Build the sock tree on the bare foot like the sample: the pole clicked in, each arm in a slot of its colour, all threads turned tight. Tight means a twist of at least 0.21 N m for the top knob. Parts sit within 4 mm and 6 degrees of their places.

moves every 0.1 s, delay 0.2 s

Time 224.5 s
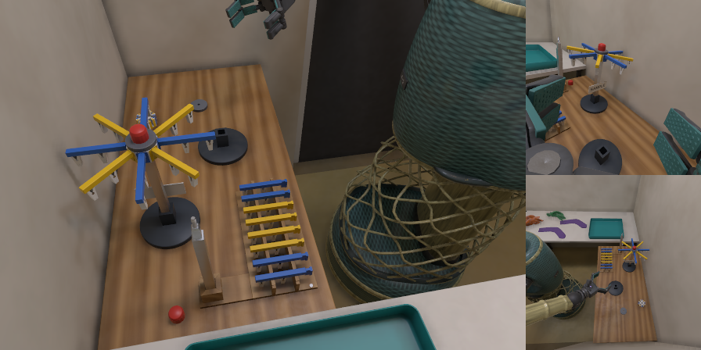C550 R489611464442528423422509562112e581509570

hold
B497500497
B488500489
B477500478
B467501468
B457502458
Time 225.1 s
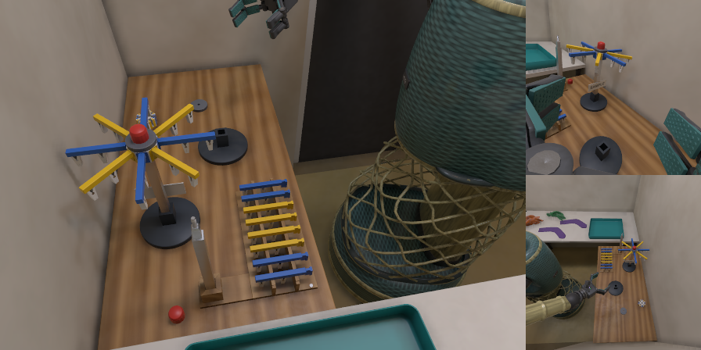C550 R492611467440528425424509564112e585509570

R501499501 B448502452
B442503447
B438503442
B436504441
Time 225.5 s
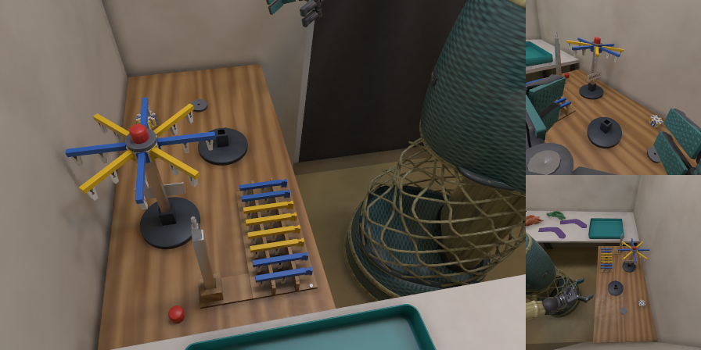C550 R516611484431528433433509573112e618510574

R500500499 B436504440
B438503443
B441503448
B448503452
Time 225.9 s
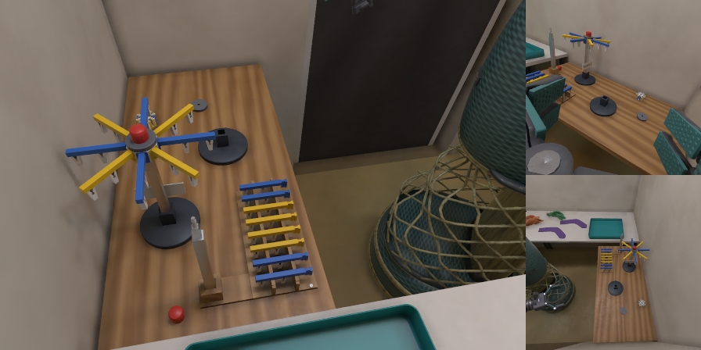C550 R553610502419527447448509585112e669510571

B456502460
B466501470
R497501499 B477501479
B488501488
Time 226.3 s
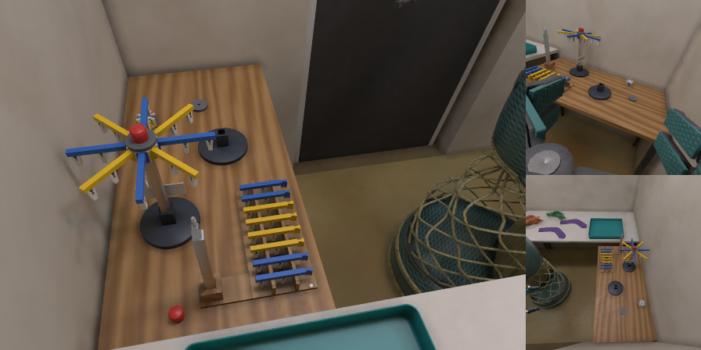C550 R582610510413527459460509591112e710510562

R497501499 B496500499
B500500509
B501500519
B501500528
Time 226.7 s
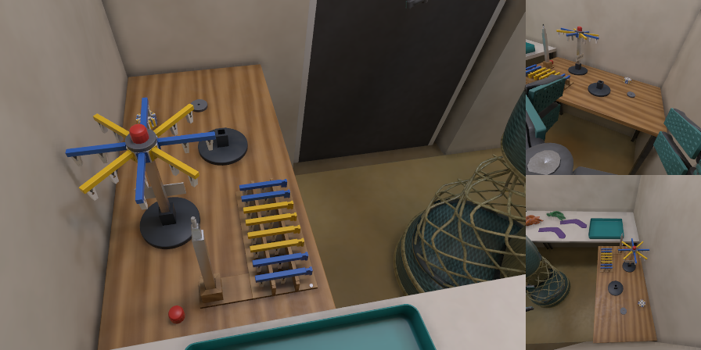C550 R587611509412528461462509592112e720509558

R500500499 B500500537
B500500546
B500500554
R499500499 B500500561
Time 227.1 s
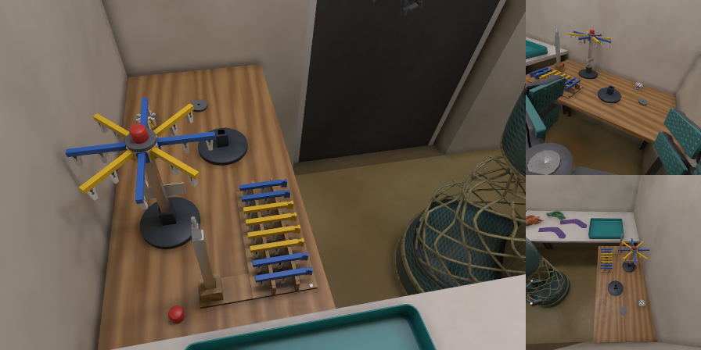C550 R579611497416528453453509588112e708509558

B500500567
B500500572
R500500499 B500500576
B500500578
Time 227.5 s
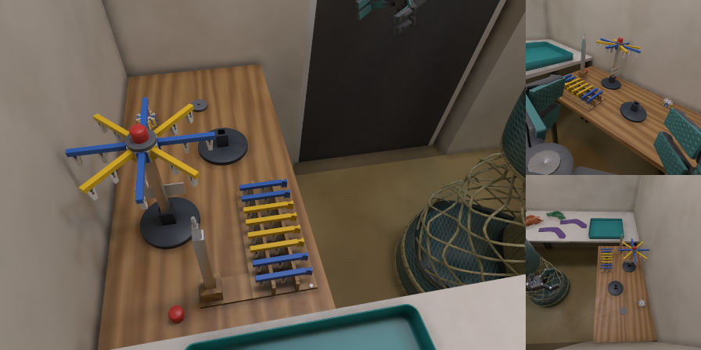C550 R569611473425528439439509579112e683509554

R500500499 B500500579
B500500579
B500500578
B500500576
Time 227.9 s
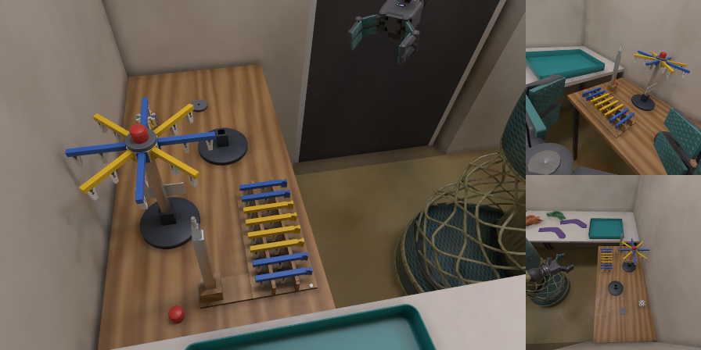C550 R561611433444528422420509560112e653509543

B500500572
B500500567
B500500561
B500500555
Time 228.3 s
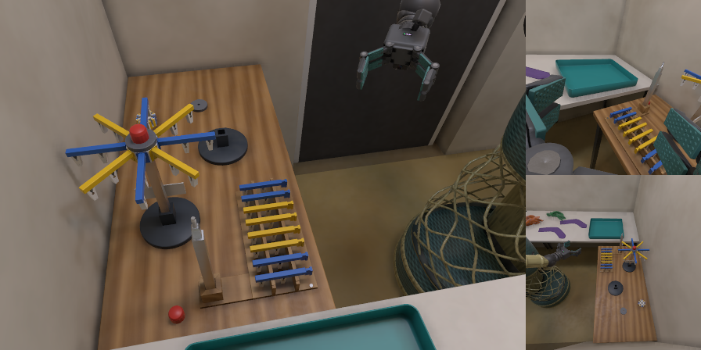C550 R562611401461528412410509542112e627509526

B500500547
B500500539
R500499501 B500500530
B500500521
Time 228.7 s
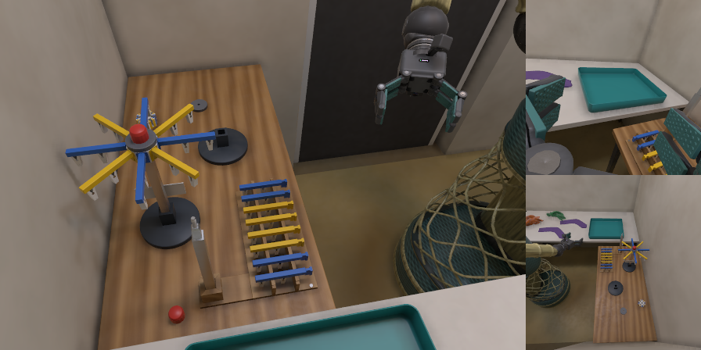C550 R569611376477528407404509526112e611509509

R500500501 B500500511
R500500502
hold
hold
